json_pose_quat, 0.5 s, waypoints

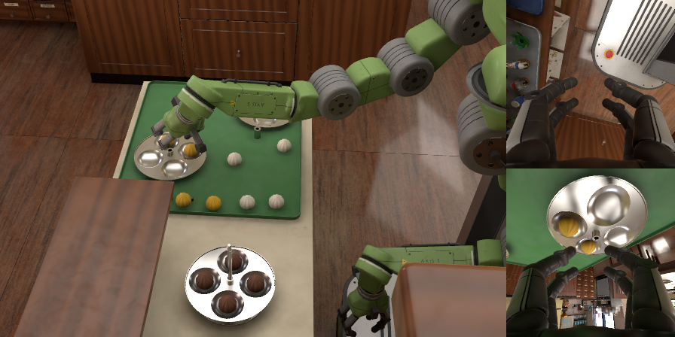R 716 -75 911, 39 -42 -82, 74 67 0, 41, tips 19 -29 147, 18 29 147, -18 29 147, -18 -29 147. L 213 188 560, 0 0 -100, -94 -34 0, 39, tips 18 27 147, 18 -27 147, -18 -27 147, -18 27 147. Base. Camera 397 997 1889, 8 -70 -71, -99 -12 1
{"right": {"position": [0.716, -0.075, 0.911], "rotation": [0.275, 0.386, 0.872, -0.121], "gripper": 0.041, "thumb": [0.019, -0.029, 0.147], "index": [0.018, 0.029, 0.147], "middle": [-0.018, 0.029, 0.147], "ring": [-0.018, -0.029, 0.147]}, "left": {"position": [0.213, 0.188, 0.560], "rotation": [0.001, 0.818, -0.575, 0.000], "gripper": 0.039, "thumb": [0.018, 0.027, 0.147], "index": [0.018, -0.027, 0.147], "middle": [-0.018, -0.027, 0.147], "ring": [-0.018, 0.027, 0.147]}, "base": [0.000, 0.000, 0.000]}

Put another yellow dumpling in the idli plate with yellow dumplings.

{"right": {"position": [0.601, 0.063, 0.888], "rotation": [0.254, 0.509, 0.807, -0.161], "gripper": 0.043, "ring": [-0.018, -0.028, 0.147]}, "left": {"thumb": [0.018, 0.028, 0.147], "index": [0.018, -0.028, 0.147], "middle": [-0.018, -0.028, 0.147], "ring": [-0.018, 0.028, 0.147]}}
